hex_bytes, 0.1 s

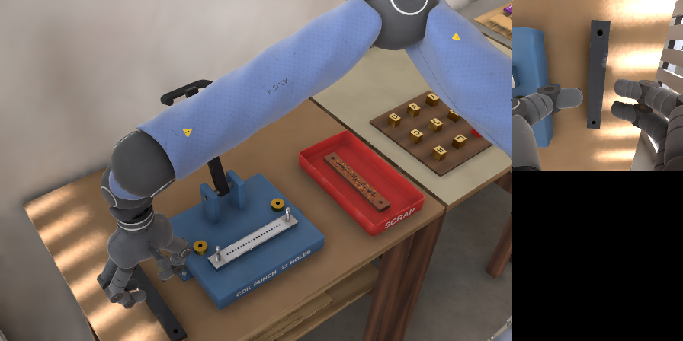R -197 895 603, 0 100 -1, -81 0 -58, 35, tips 0 -29 158, 15 28 160, -15 28 160. Camera 1779, -1 71 71, 100 1 0

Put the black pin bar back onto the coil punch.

8047FE84D800800800C4C800800800800800800800800800
